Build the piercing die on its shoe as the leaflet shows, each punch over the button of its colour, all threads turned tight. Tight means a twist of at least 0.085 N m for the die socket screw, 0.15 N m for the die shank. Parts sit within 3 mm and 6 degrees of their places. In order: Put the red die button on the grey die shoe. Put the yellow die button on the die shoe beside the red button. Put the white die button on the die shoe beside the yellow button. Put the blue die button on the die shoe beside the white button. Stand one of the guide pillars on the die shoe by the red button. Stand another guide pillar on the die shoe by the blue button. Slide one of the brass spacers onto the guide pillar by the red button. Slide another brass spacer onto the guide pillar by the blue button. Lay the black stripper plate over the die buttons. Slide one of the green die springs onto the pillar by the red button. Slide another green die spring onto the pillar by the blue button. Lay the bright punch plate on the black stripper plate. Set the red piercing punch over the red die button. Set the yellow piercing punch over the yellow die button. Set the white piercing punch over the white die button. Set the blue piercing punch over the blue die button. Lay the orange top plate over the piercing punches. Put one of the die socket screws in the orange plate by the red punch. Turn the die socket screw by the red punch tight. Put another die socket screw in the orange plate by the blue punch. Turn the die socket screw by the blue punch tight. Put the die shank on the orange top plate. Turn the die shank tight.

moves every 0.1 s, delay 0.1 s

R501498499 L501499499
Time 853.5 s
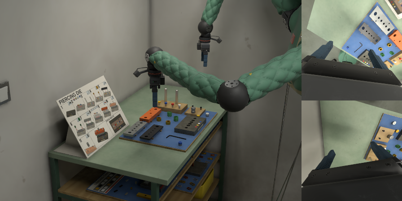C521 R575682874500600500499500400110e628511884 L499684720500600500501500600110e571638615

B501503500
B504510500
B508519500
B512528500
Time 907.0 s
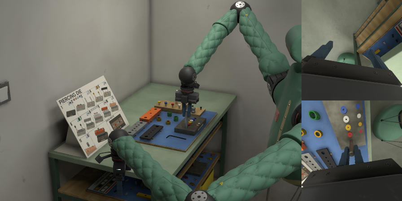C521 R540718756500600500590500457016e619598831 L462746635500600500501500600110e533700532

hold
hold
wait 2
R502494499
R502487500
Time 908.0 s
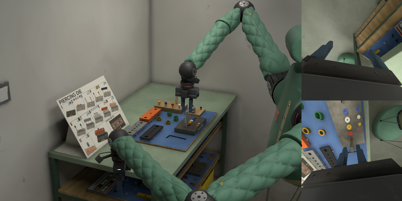C521 R540710757500600500591500458027e625597832 L462746636500600500501500600110e533700532

R497488545
R496494551501501500503
R495496553e520514509
R495496554501500500500e517510506
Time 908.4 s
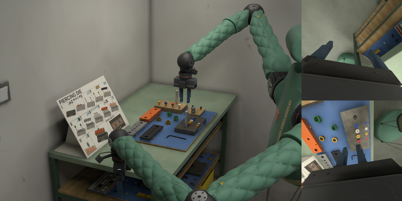C521 R538704778500600500590500457028e642604838 L462746636500600500501500600110e533700532

R496496553e514507504
R496496553e511506503
R495496554e508506503
R495496555e505507503
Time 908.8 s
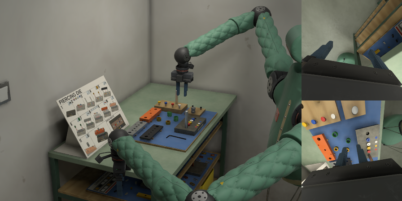C521 R536703800500600500591500457030e651606839 L462746635500600500501500600110e533700531

R496496553e502507503
R496496553501500500503e500508504
R496495552e498510505
R496496550e495511505
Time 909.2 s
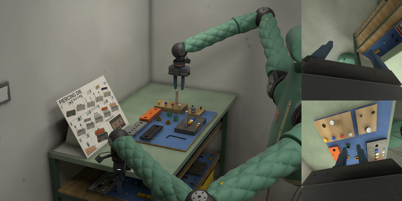C521 R534702821500600500590500457030e654607840 L462746636500600500501500600110e533700531

R497504540e492514506
R498511528e490515507
R499513514e489514506
R501510505
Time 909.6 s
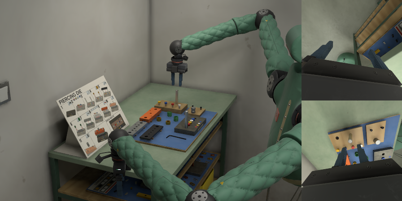C521 R532705839500600500590500457033e654611841 L462746636500600500501500600110e533700531

R502505500
hold
hold
hold
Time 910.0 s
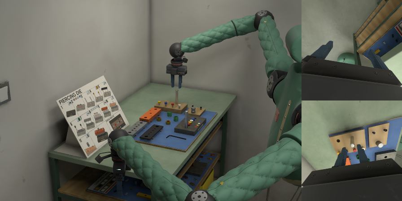C521 R532708840500600500590500457033e653612842 L462746635500600500501500600110e533700531

hold
R502502499
R503506499
R503510499
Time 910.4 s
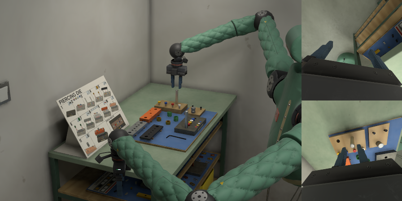C521 R533709840500600500590500457033e653612842 L462746635500600500501500600110e533700531

R503514499
R502517499
R501517499
R501512499
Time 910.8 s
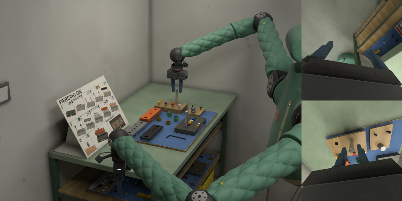C521 R533717840500600500590500457033e652616843 L462746635500600500501500600110e533700531

R502507499
R502503498
hold
hold
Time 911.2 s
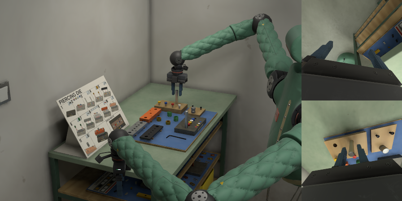C521 R533720840500600500590500457033e652617843 L462746635500600500501500600110e533700531

R501498500500500500468
hold
R501498499
hold
hold
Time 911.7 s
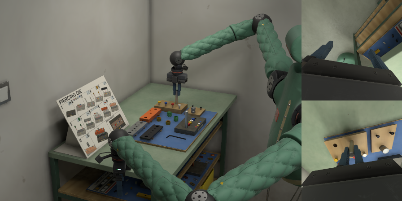C521 R533720840500600500590500457016e651617844 L462746636500600500501500600110e533700531

hold
R501493499
R501486499e496500500
R501475499e498495498
R503466496e500492497
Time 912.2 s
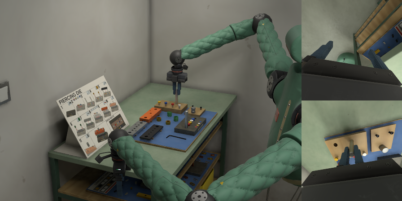C521 R533716840500600500590500457016e652614842 L462746636500600500501500600110e533700531

R507464486e504490496
R511469474e505488495
R516481462e504488495
R519492454e502490495
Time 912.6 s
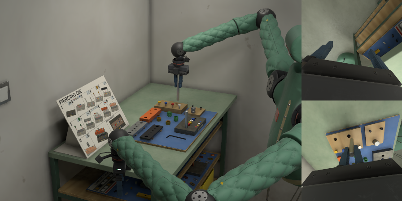C521 R535705834500600500590500457016e656608840 L462746635500600500501500600110e534700531

R521499450e500492496
R521500450e499494497
R522500449e498494497
R522500450e496496498
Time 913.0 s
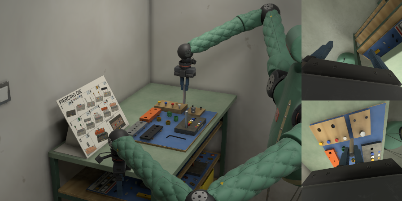C521 R544704811500600501590500457016e660600836 L462746635500600500501500600110e533700531

R521499451e492497498
R520501451e490498500
R517509460
R512515473
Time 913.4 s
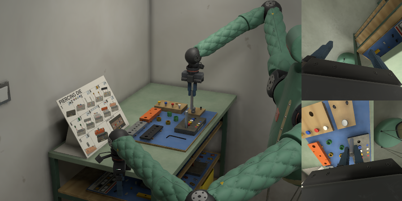C521 R552705791500600501590500457016e659598834 L462746635500600500501500600110e533700532

R507516486
R503511495
R502505498
hold
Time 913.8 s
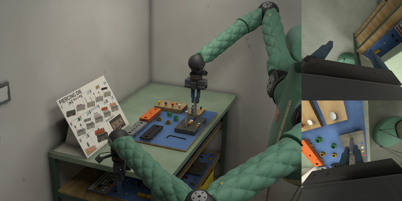C521 R554712786500600500590500457016e657600836 L462746636500600500501500600110e533700532

hold
hold
hold
hold
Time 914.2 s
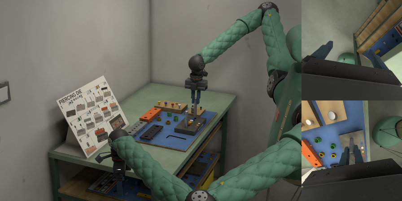C521 R554712786500600500590500457016e656600836 L462746635500600500501500600110e533700532

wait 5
R501499499
R501500499
R501502499
R501503499
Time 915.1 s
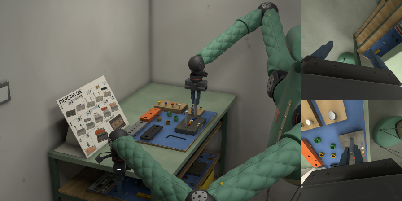C521 R554713786500600500590500457016e656601836 L462746635500600500501500600110e533700532

R501503499
R501503499
R501504499
R501503499
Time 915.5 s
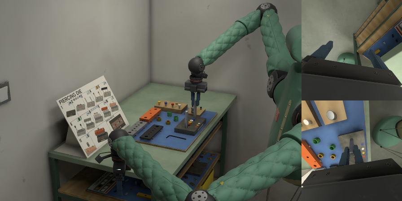C521 R554715786500600500590500457016e655601837 L462746635500600500501500600110e533700532

R501503499
R501503499
R501503500
R501502500
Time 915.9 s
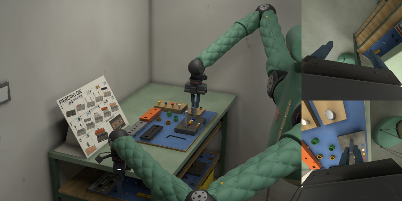C521 R554717786500600500590500457016e654603838 L462746635500600500501500600110e533700532

R501501499
hold
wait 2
R501498499500500500511
hold
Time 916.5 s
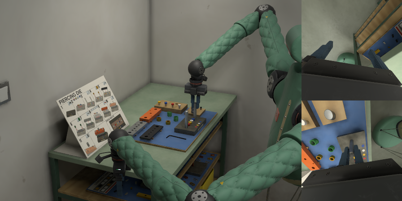C521 R554718786500600500590500457016e653603838 L462746635500600500501500600110e533700532

hold
hold
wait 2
R502494500
R502488500
